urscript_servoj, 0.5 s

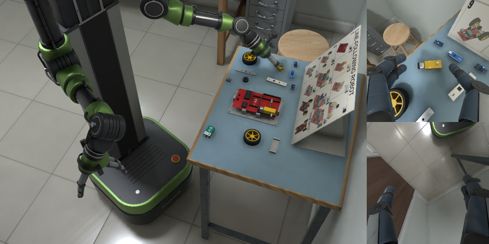R joints 12 -7 109 -41 -98 -99, 395 -359 981, 0 0 -100, 17 99 0, 126, tips 0 -75 146, 12 74 147, -12 74 147. L joints 46 -11 84 44 -33 61, 394 541 868, 23 66 -71, 89 -43 -12, 83, tips 0 50 145, 12 -49 146, -12 -50 147. Torso joints 806. Base. Camera 1031 -566 2059, -45 40 -80, 71 71 -5
servoj([0.2061, -0.1267, 1.9052, -0.7081, -1.7061, -1.7306]) # right
rq_move(0) # right
set_thumb([0.000, -0.075, 0.146]) # right
set_index([0.012, 0.074, 0.147]) # right
set_middle([-0.012, 0.074, 0.147]) # right
servoj([0.7960, -0.1865, 1.4602, 0.7666, -0.5730, 1.0564]) # left
rq_move(88) # left
set_thumb([0.000, 0.050, 0.145]) # left
set_index([0.012, -0.049, 0.146]) # left
set_middle([-0.012, -0.050, 0.147]) # left
set_torso([0.806])
set_base([0.000, 0.000, 0.0000])

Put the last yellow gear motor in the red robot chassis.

servoj([0.7983, -0.1712, 1.4220, 0.7957, -0.5604, 1.0376]) # left
set_thumb([0.000, 0.051, 0.145]) # left
set_index([0.012, -0.050, 0.146]) # left
set_middle([-0.012, -0.049, 0.147]) # left
